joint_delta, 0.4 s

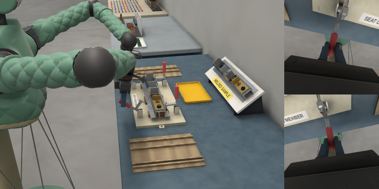R joints 111 44 -115 129 -77 74 79, 553 -128 97, -14 0 -99, 0 -100 0, 18. L joints 107 53 -113 126 110 -83 68, 555 207 98, -30 -1 -95, 0 -100 1, 18. Torso joints 622. Base. Camera 519 -1413 748, 9 90 -43, 99 -11 -4

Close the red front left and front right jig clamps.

R494480525392631569401482 L487449516366653390418482 B500500500
